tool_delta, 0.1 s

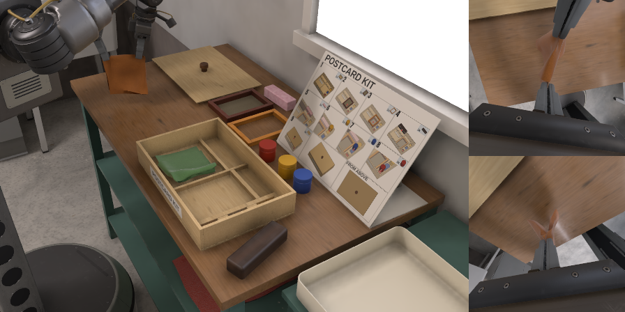R -311 674 1490, -25 97 -3, 12 0 -99, 2. L -418 674 1477, 26 97 3, 12 0 -99, 2. Base. Camera 842, 0 59 81, 100 0 0

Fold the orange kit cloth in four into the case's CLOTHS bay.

R522500471504500514498 L534487485496500514503 B500500500
